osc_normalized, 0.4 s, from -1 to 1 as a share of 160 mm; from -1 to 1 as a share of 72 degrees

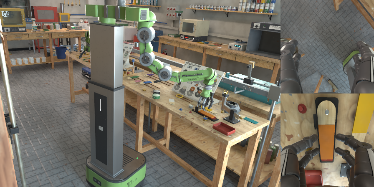R 277 -624 877, 1 -1 -100, 97 -26 1, 38, tips 18 -27 146, 18 27 146, -18 26 146, -18 -26 146. L 213 610 1028, 9 30 -95, 52 -83 -21, 126, tips 18 74 147, 18 -74 147, -18 -74 147, -18 74 147. Base. Camera -1249 -1201 1574, 74 57 -37, 63 -78 5

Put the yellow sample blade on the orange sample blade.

[0.105, 0.018, 0.155, -0.205, -0.029, 0.437, 0.37, 0.000, -0.006, 0.008, 0.000, 0.015, 0.008, 0.000, 0.023, 0.008, 0.000, -0.022, 0.008, -0.001, 0.000, 0.000, 0.000, 0.000, 0.000, -1.00, 0.000, 0.000, 0.000, 0.000, 0.000, 0.000, 0.000, 0.000, 0.000, 0.000, 0.000, 0.000, 0.000, 0.000, 0.000]
